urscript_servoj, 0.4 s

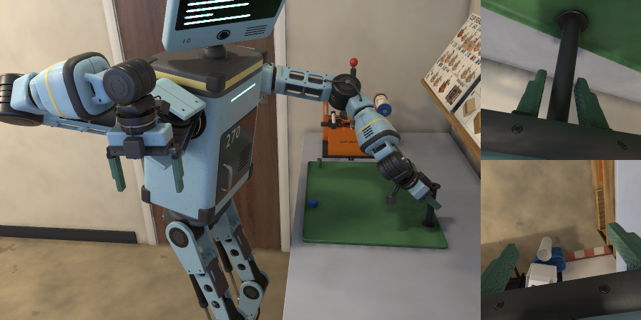R joints 71 137 -40 128 -55 98 -102, 126 -498 1234, 0 1 -100, 97 26 1, 110. L joints 91 19 -120 68 42 -60 109, 648 234 869, 61 35 -71, -49 87 0, 36. Torso joints 507. Base. Camera 617 -1095 1627, -40 81 -43, 91 41 -7
servoj([1.2374, 2.3994, -0.6925, 2.2426, -0.9512, 1.7032, -1.7770]) # right
rq_move(0) # right
servoj([1.5948, 0.3343, -2.0985, 1.1834, 0.7258, -1.0417, 1.8970]) # left
rq_move(172) # left
set_torso([0.507])
set_base([0.000, 0.000, 0.0000])

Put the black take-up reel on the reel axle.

servoj([1.5958, 0.3347, -2.0981, 1.1843, 0.7272, -1.0428, 1.8956]) # left
rq_move(233) # left
set_base([0.000, 0.000, -0.0002])
